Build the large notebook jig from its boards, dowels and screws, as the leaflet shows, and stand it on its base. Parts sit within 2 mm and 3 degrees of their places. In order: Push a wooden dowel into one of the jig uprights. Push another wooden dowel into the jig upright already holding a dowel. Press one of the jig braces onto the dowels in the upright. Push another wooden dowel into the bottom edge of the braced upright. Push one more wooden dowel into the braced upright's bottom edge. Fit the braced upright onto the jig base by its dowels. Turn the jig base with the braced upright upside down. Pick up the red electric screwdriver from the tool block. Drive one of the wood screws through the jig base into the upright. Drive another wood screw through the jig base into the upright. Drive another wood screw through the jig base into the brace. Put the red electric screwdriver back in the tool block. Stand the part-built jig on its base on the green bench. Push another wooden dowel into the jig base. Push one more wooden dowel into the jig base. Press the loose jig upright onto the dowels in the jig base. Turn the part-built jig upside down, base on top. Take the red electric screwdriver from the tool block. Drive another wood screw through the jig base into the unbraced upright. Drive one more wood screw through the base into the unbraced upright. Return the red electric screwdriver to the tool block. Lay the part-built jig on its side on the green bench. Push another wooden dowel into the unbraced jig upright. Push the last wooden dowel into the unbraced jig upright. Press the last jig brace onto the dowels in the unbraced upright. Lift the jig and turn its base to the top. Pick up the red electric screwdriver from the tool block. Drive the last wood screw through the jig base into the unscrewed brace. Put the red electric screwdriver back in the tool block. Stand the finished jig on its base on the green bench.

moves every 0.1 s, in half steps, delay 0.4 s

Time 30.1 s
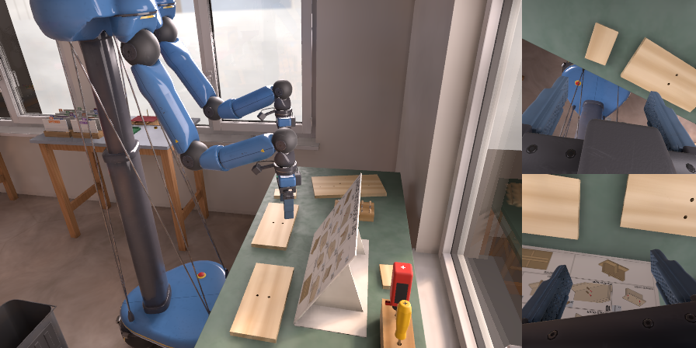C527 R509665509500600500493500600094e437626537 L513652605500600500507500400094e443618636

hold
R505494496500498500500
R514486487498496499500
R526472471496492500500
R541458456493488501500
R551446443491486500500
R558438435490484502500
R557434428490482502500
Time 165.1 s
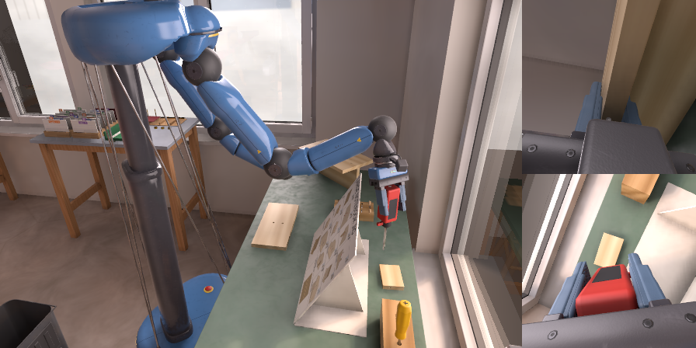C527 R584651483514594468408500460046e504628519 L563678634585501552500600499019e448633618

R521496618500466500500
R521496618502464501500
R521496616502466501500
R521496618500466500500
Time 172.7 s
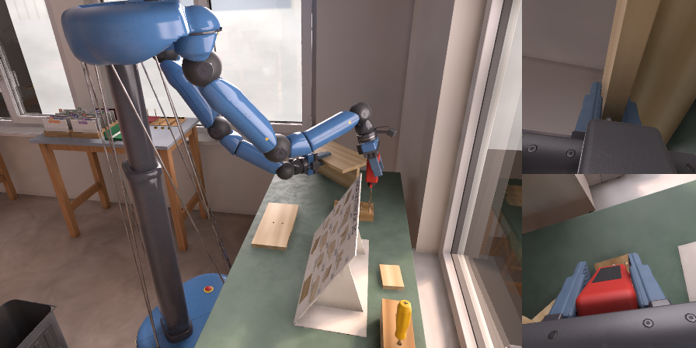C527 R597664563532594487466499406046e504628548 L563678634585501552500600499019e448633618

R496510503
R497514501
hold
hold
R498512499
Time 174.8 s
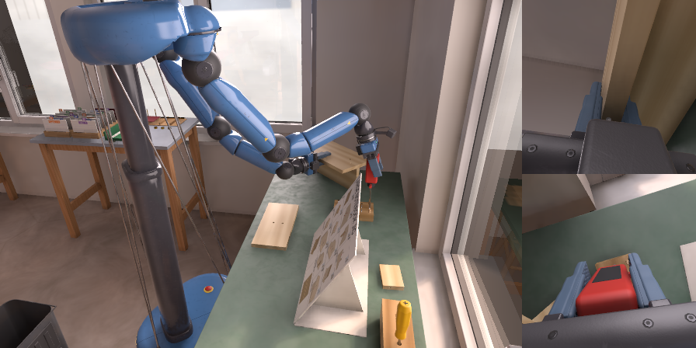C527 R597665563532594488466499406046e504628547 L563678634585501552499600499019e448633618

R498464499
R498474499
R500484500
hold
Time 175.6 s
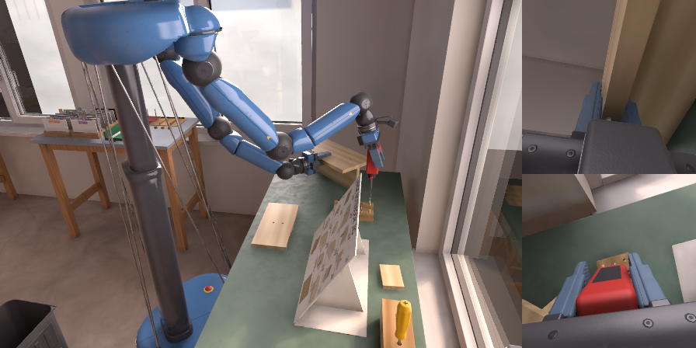C527 R597655562532594488466499406046e506626548 L563678634585501552500600499019e448633618

R495474518502494501500
R495456531499490502500
R493440544499486502500
R492426554500484500500
R491420561500482500500
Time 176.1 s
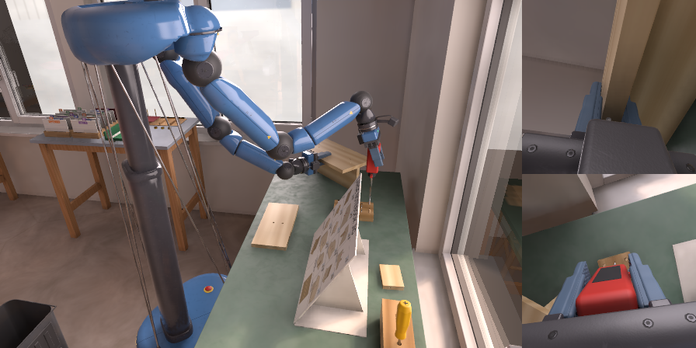C527 R597653564532594489468500405046e507626549 L563678634585501552500600499019e448633618

R492420563500480500500
R491426565500480500500
R490442573500478500500
R489460584500474500500
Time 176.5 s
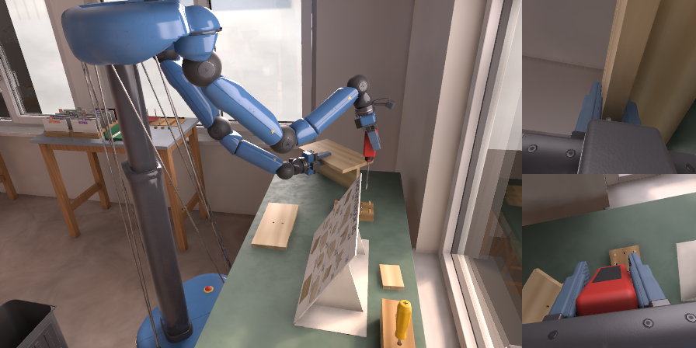C527 R595638576532594492480499402046e511621555 L563678634585501552500600499019e448633618

R488480595500472500500
R485492600502470501500
R486498598502470501500
R487502592500472500500
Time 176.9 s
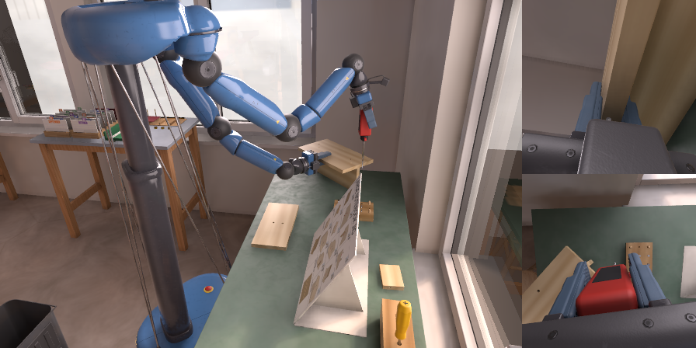C527 R593625592533594498497499400046e514614563 L563678634585501552500600499019e448633618

R489506575500476500500
R492510552500484500500
R495510527502492501500
R496510512502496501500
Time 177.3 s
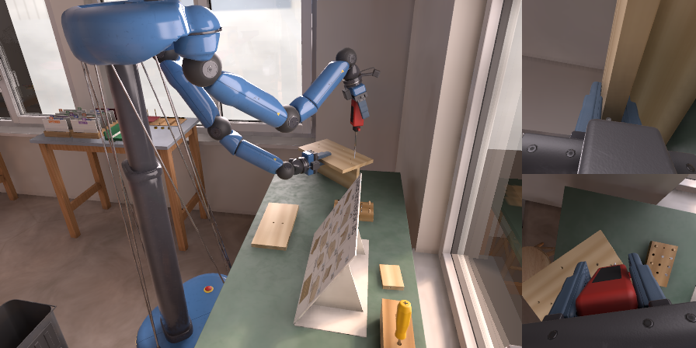C527 R590625614533594505519499402046e513609572 L563678634585501552500600499019e448633618

hold
hold
hold
hold
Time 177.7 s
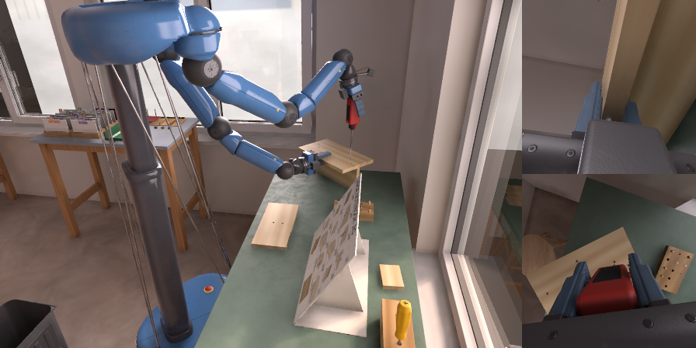C527 R589628621532594508527499404046e512608575 L563678634585501552500600499019e448633618

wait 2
R500498500
R500500500
R498504499501500498500
R498506499
R498506499501500498500
R498508499
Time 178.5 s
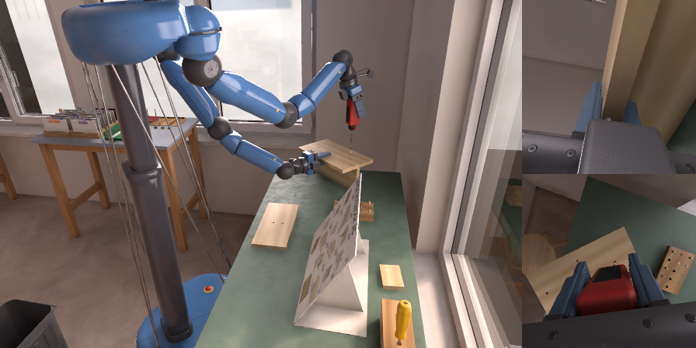C527 R589628621532594508528499404046e512608575 L563678634585501552500600499019e448633618

R498510499
R498508499
R498508499
R500508500
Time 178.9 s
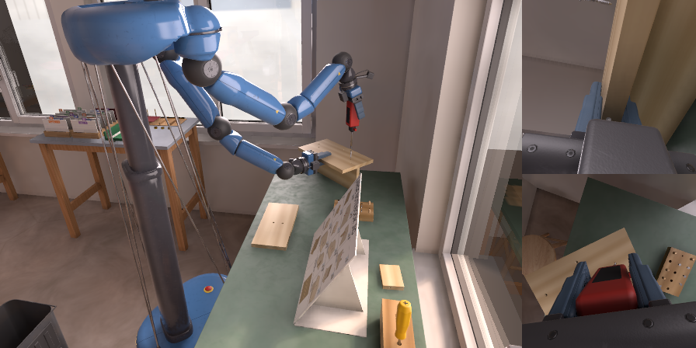C527 R589630621533594509528500404046e511610574 L563678634585501552500600499019e448633618

R500506500
R498506499
R497508501
R497508501
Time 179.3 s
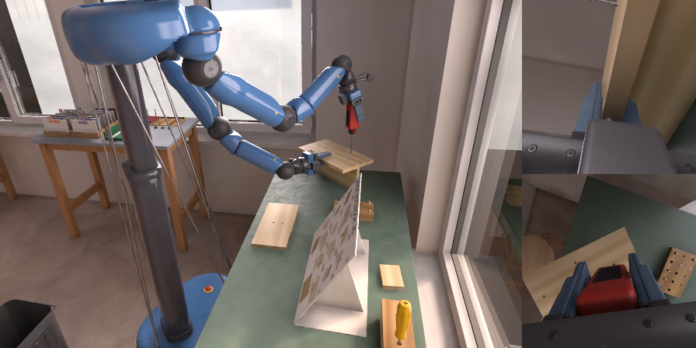C527 R589633621533594509528500404046e511611573 L563678634585501552500600499019e448633618

R498508499
R500508500
R500508500
R498498499 L500496500496500498500
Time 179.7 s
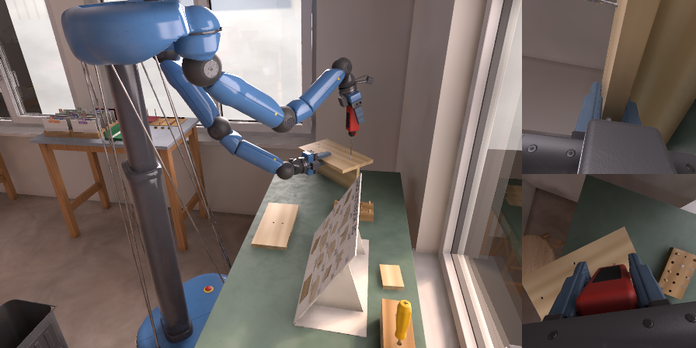C527 R589635621533594509528500404046e510612573 L563678634585501552500600499019e448633618

hold
R500498500
L498498499
hold
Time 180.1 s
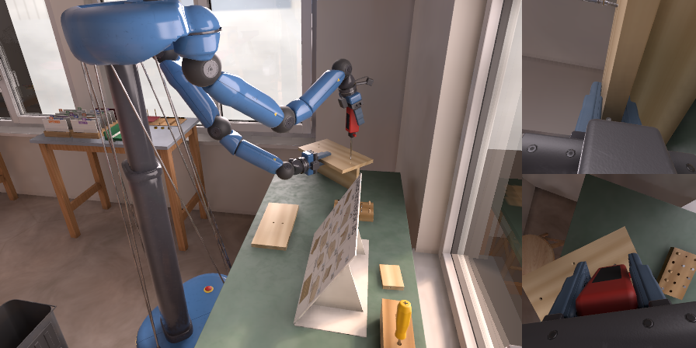C527 R589636621533594509528500404046e510612573 L563678634585501552500600499019e448633618

hold
hold
R500504500
R500510500
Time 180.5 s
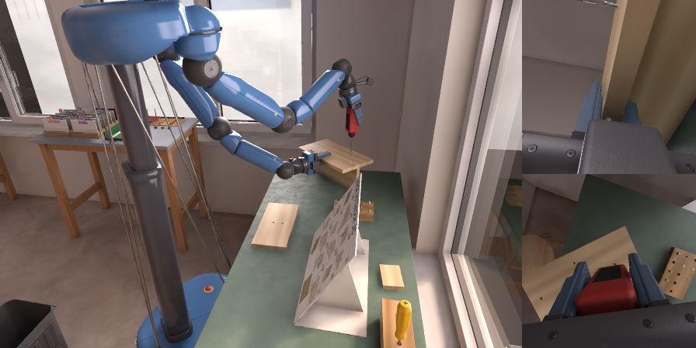C527 R589636621533594509528500404046e510612573 L563678634585501552499600499019e448633618

R498516499
R498520499
R498526499
R500528500
